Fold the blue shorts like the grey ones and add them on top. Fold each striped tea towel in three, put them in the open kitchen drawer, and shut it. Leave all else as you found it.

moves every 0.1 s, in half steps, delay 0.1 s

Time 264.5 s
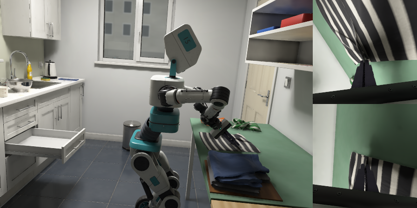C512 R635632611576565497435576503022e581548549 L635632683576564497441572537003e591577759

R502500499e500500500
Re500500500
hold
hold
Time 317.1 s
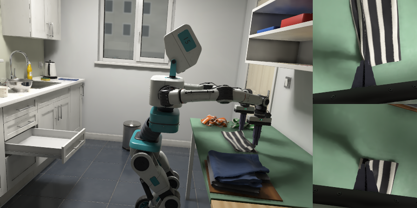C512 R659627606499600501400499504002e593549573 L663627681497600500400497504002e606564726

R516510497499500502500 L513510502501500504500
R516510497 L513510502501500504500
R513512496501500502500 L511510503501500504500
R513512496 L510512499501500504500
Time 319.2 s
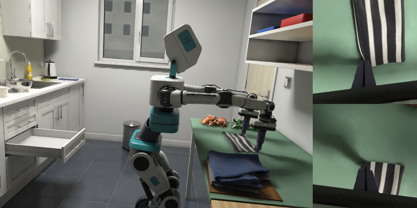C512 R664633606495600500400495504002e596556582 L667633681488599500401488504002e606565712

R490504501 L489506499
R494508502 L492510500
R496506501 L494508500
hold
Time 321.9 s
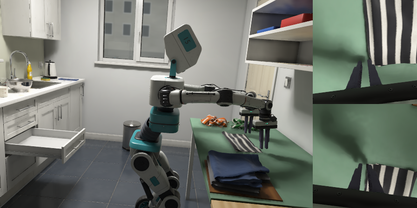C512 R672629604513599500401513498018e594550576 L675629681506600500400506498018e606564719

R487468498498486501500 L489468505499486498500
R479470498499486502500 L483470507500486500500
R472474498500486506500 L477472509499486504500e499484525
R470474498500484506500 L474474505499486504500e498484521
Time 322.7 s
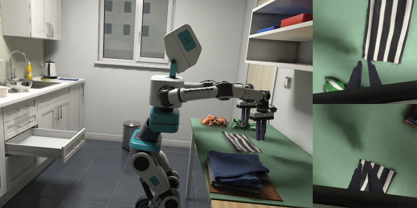C512 R662617603508600501403508476018e590542568 L667617684504600500403503477018e605558729

R472474498498484509500 L477474507501486502500
R470474496500486508500 L475474507499486504500
R472476498500486506500 L477474507499486504500
R477480498499488504500 L480478504499488502500
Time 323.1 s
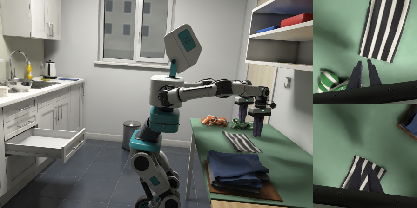C512 R656611603503600501406503465018e588539566 L662611686501600500406501466018e604556733

R483484499499492504500 L487486504499490502500
R491490498 L492494502
hold
L500500500
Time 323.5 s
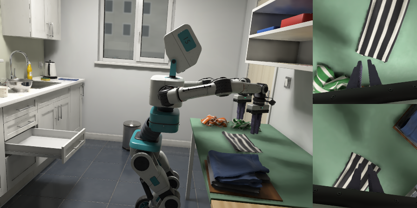C512 R653608602500600500408500460018e587538565 L660608686500600499408500460018e604555735

hold
L500500500
hold
R495504504500502500503 L493504496500502500503
R486510510500506500500 L483510492501508498500
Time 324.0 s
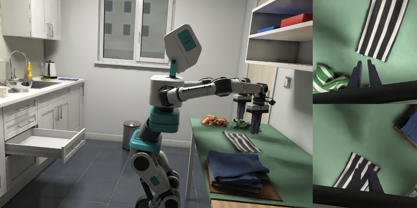C512 R652608603500600500408500461018e587538564 L659609686500600499408500461018e604555735

R477516515501514498508 L469516488501514498508
R468522520501520496500 L458522483501520498500
R465526523501522496506 L453526480501522498514
R464528525501524498500 L451528481499524496500
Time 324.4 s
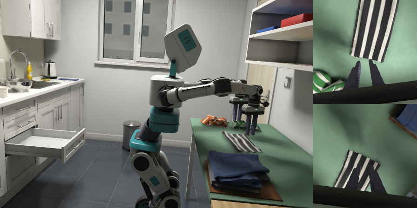C512 R646613607503600500404503473032e585537561 L651613682503600501404503474032e603558740

R463528523501524498505 L450528479499524496505
R463528523501524496500 L450528479501524498500
R463526523501524496506 L450526477501524498505e496508509
R463526523501524498500e495492497 L450526479499524498500e495506512
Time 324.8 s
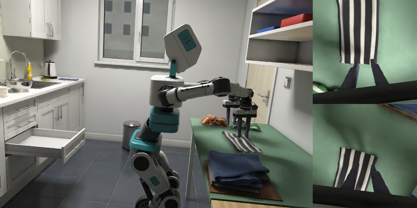C512 R638619612506600500401506492043e583537558 L640619677506600500400506492042e601562743

R469532522501520498500e501498502 L458532483499518498500
R478542517501512498500e505508503 L471544487500512500500
R488552508500506500500e507516502 L486552494500508500500
R496558501e512526505 L495556497
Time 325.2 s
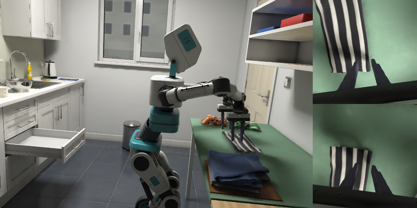C512 R633628615507600500400507502043e584538559 L633628675507600499400507503042e601566745

R500554500e509524502 L498554501500500500503
R500544500e507518502 L500544500
R500528500 L502528499
R500512500 L500512500
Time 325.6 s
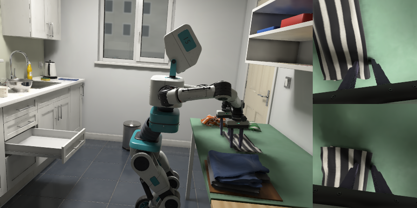C512 R633638615507600499400507502043e586542559 L633638675507600500400507503045e600570745

hold
L500504500
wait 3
R502502501501500498495 L502502499499500498493
R504502501501500496489 L504502499499500496487
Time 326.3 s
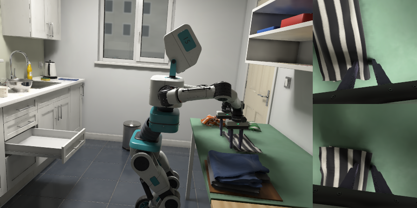C512 R633637615507600500400507502043e586542559 L633638675507600500400507503045e600570745

R506502500 L504502501499500496500
R508502500501500496482 L506502500501500496480
R506502500500500494500 L508502500501500496500
R506500500500500494492 L508502498498500494492
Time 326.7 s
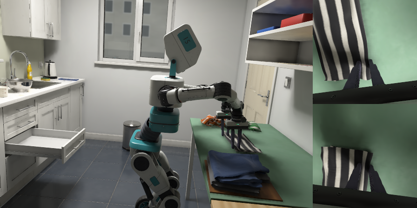C512 R633637615510599500401510502025e586542559 L634638675510600500401510503025e600570745

R508500500 L506502500498500494500
R508500498499500496493 L504500501501500496493
R506500498499500496500 L506502500501500496500
R504500501501500496493 L506502500499500496494
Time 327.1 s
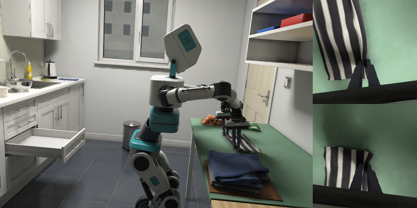C512 R635637615513599500401513502013e586542559 L635637674513599500401513503013e600570745

R504500501501500496493 L506500500499500496500
R504502499499500496495 L509504502501498496495
R506504498499500496495 L509506502501498496500
R506506498499500496495 L509510504501500496500
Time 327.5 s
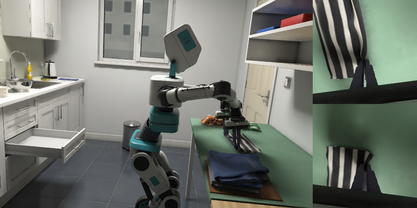C512 R635637615517599500401517502009e585541558 L635636674516599499401516503006e600569746

R504506499
hold
hold
R499494498501500496500 L500500506501498498500
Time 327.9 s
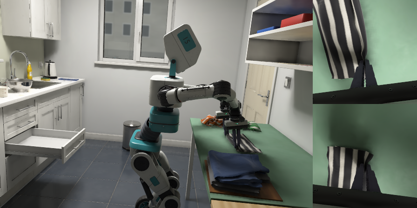C512 R635637615518598500402518502009e585541558 L636636674518598498402518503005e600570746

R498480499500500492500 L498486507502498493500
R494464500499500490500 L495468504501498487500
R490452501501498487500 L492452502500498485500
R490448501500498485500 L492446502500498485500
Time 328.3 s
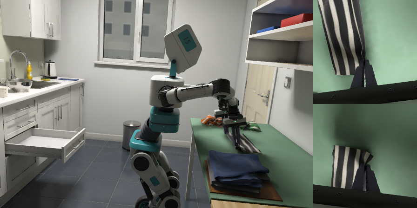C512 R634630615526597500403526501008e581537555 L635630675526597499403526502005e599567748

R494448502500500485500 L496446501500500485500
R494448502498502486500e479466493 L497448503500500485500
R494446502498502486500e477464494 L497446503500500485500
R494448502500502485500e477470492 L497446503500500485500
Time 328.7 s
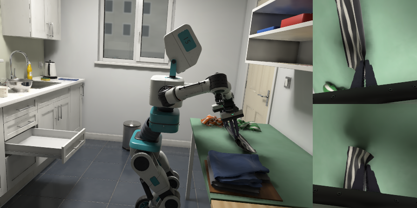C512 R633618616537593499407537502008e576530553 L634618675536593499407536501005e598562750

R496448501500500485500 L496448501500502485500
R496448501498500486500 L498448501500502485500
R494446502499502488500 L498448501501500487500
R497446503499502490500 L501448502501500489500e498470501
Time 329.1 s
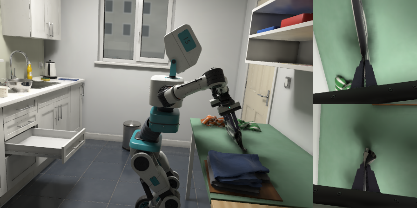C512 R632606616546589499411546502008e572524551 L633607676546589498411546502005e598557751

R499448502500502494500 L503448503500502494500e495466504
R499448504501502496500 L504448505501502496500e495474506
R501448504500502494500 L506446505500502494500e495474504
R501448504498502494500 L505446503500502494500
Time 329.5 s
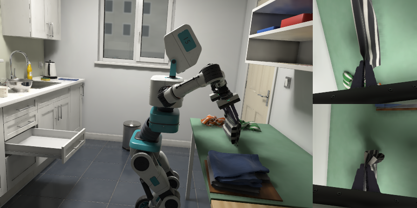C512 R632595617551586498414551504008e568520551 L634595676550586498414550504005e597550752

R501448502498502494500 L505448503500502494500
R501448504500502494500 L506448505500502494500
R501448504500502494500e483476505 L506446505498502494500
R499446504498502494500 L505448503498502494490
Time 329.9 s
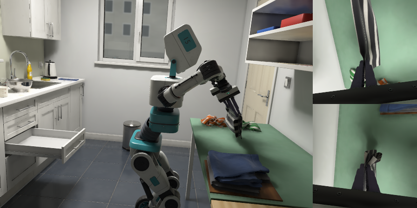C512 R632583617554584497416555505008e565516551 L635583677554584496416554505005e595545752

R499448504498502494500 L505450503500502494500
R501458502501502496500 L505458503501502496500
R502470501501502498500 L502468501501500496500
R500484500 L502484501
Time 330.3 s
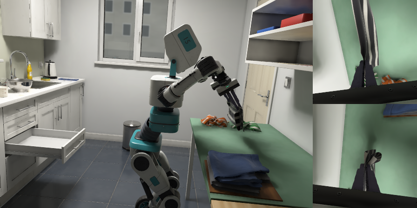C512 R632574618557582496418557506008e562512552 L636574678557582496418557506005e595541752

R500494500 L502494499499500498500
L500500500
hold
hold
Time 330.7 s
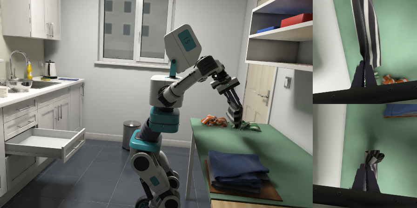C512 R632573618557582496418557506008e562512552 L636573678557582496418558506005e595541752

hold
hold
hold
hold
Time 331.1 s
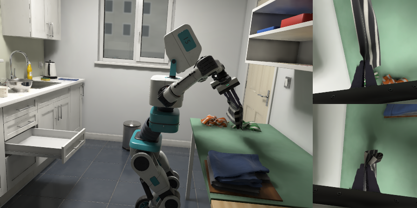C512 R632573618557582496418557506008e562512552 L636573678557582496418558506005e595541752

hold
B499500500
B490500500
B476500500
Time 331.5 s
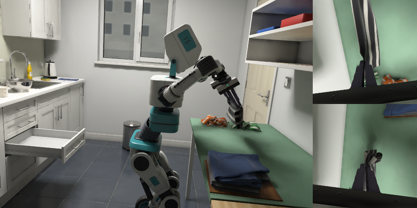C512 R631574618557582496418557506008e561512552 L635574678557582496418557506005e593541752

R494496502499500498500 B461500500
R494496502 B453500500
B454500500
B464500500
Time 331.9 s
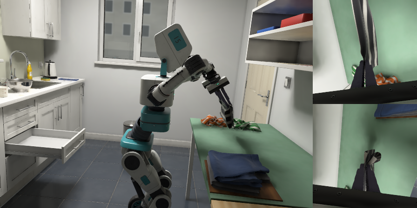C512 R612573620558582496419558506008e542512554 L616573679558582496419558506005e575541754

B479500500
B494500501
B502500505
B503500510
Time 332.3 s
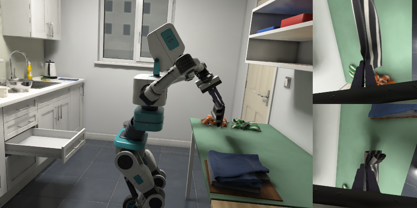C512 R607573621558582497419558505008e538512554 L611573680557582496418558505005e569541754

B501500515
L498498501 B499500520
B499500525
L501500502 B500500530
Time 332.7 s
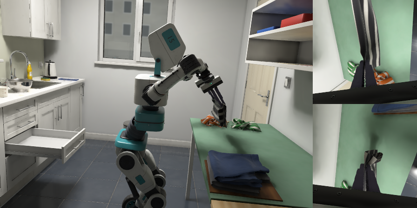C512 R609573628558582500418558501007e544512558 L609573687558582499418558500005e563541759

B500500535
B500500540
B500500545
R501500502 B500500549
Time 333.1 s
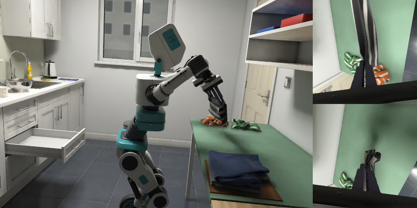C512 R612573642557582507419558491007e556512565 L605573702557582506419558491005e551541768

R501500502 B500500553
B500500557
L499500502 B500500561
B500500565
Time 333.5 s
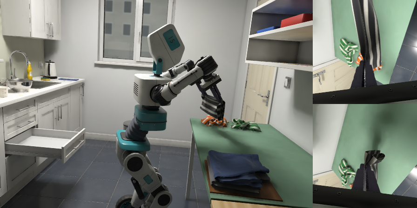C512 R613573664555582516422558477007e571512579 L596573722555582516422558477005e531541777

B500500568
B500500571
B500500574
L500500500500498500500 B500500576
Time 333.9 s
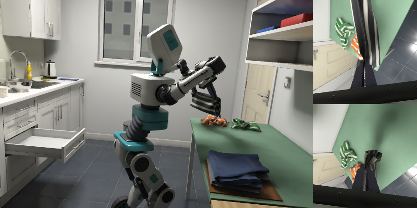C512 R609573691550582528428558461007e586512598 L580573744551582527428558461005e504541784

B500500578
B500500581
R498500501 B500500583
B500500584
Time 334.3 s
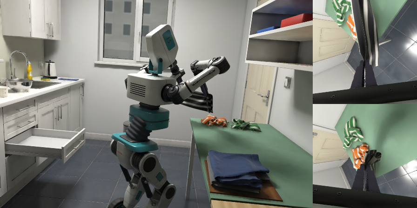C512 R597573720542582539440557444007e598512624 L556573764542582539440558444005e474541784

B500500584
B500500585
B500500586
B500500586
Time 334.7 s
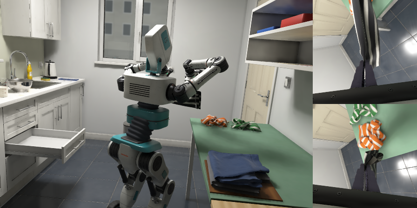C512 R577573746531582549456557431007e603512654 L527573778531582549457558431005e442541777

B500500586
B500500585
B500500584
B500500583
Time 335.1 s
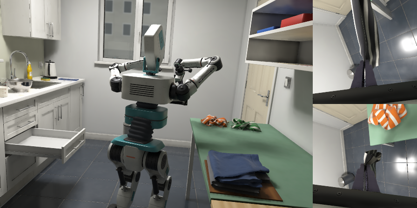C512 R552573767517582555476557422007e600512684 L495574784517582555476558422004e413541761

B500500582
B500500580
B500500578
B500500576
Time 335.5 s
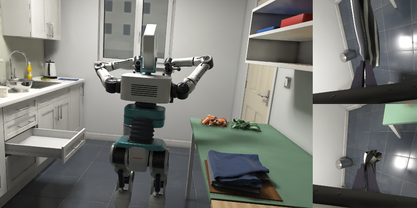C512 R523573779503582557495557418007e590512711 L464574782503582558496558418004e390541740

B500500573
B500500570
B500500567
B500500563
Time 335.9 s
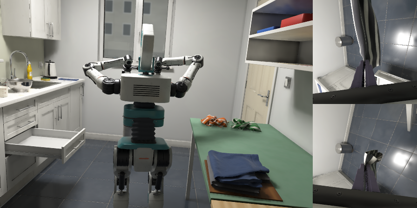C512 R497573784491582557513558419007e577512732 L438573774491582557514558419004e375541717

B500500560
B500500556
B500500552
R502500501 B500500547
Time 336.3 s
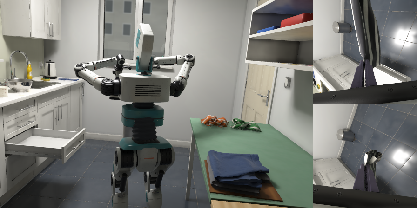C512 R475573784481582554527558423004e563512746 L419573764481582554527558423004e367541697

B500500543
R502500501500500500490 B500500538
L500498500 B500500534
B500500529
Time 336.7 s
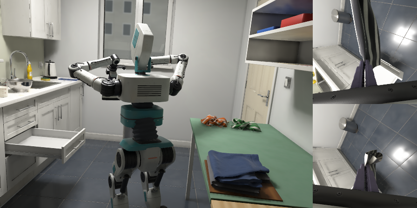C512 R460573782475582552536558426004e552512755 L406573755475582552536558427004e363541682

L500500500 B500500524
B500500518
L501500502 B500500513
R502500501 B500500508
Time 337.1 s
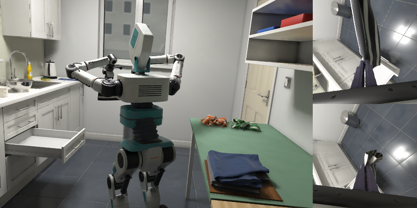C512 R453573780472582550540558429004e546512758 L401573751472582550541558429004e362541675

hold
R502500499 L500500500500500500500 B505500501
B513500500
B522500500
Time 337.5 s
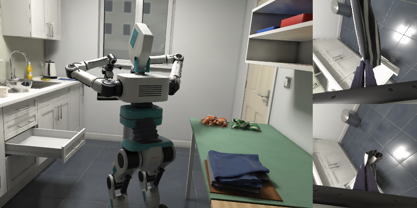C512 R451573781471582550540558429004e545512761 L400573752471582550541558429004e361541676

B531500500
B539500501
B546500501
B552500500
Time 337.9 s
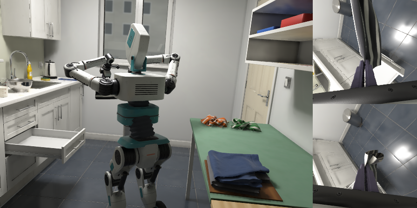C512 R443573796471582550541558429004e537512775 L391573766471582550541558429004e353541690

B558500500
B563500501
B566500501
B568500500
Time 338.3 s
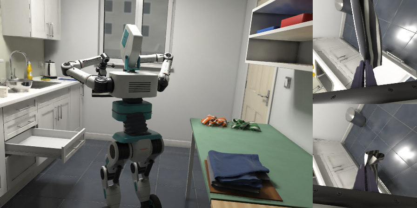C512 R429573819471582550541558429004e523512798 L378573789471582550541558429004e339541713

B569500500
B569500501
B567501501
B565500500
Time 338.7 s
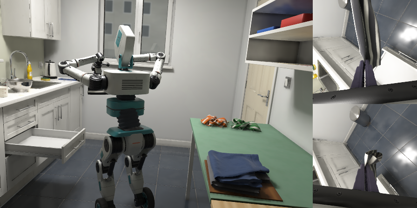C512 R414573845471582550541557429004e508512825 L362573815471582550541557429004e324541739

B561500500
B556500500
B551500500
B544500501
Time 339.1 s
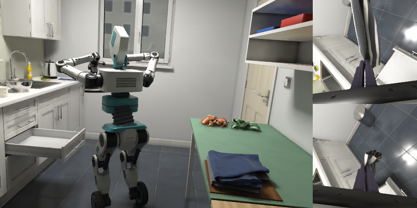C512 R402573867471582550541557429004e495512846 L350573837471582550541557429004e312541761

B536500501
B528500500
B520500500
B511500500
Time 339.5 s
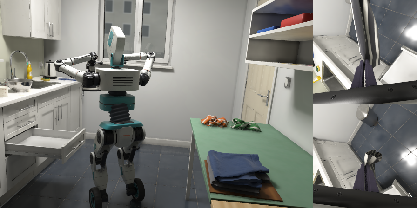C512 R395573878471582549541557429004e488512858 L343574848471582550541557429004e305541772

B503500502
B500500508
B499500517
B500500526
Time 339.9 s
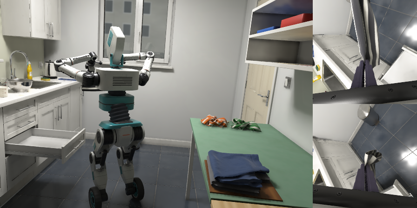C512 R392573878469582549543558430004e486512860 L341573847470582549543558430004e304541770

R498500501 L498500499 B500500535
B501500544
B501500553
L499500498 B500500560
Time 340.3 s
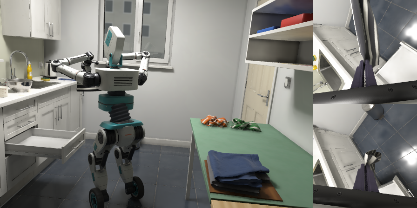C512 R376573872464582544551558436004e472512866 L330573834464582545552558437004e304541753

R499500498 B500500565
R499498498 L499500498 B500500570
B500500574
B500500578
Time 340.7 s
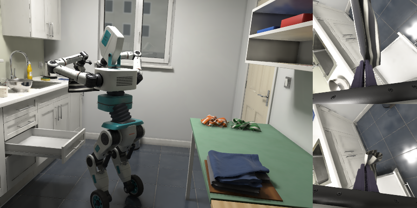C512 R353573858455582536564557448004e448512872 L316573812455582536564558449004e307541727

L499500498 B500500580
B500500581
R500500500 B500500580
B500500579
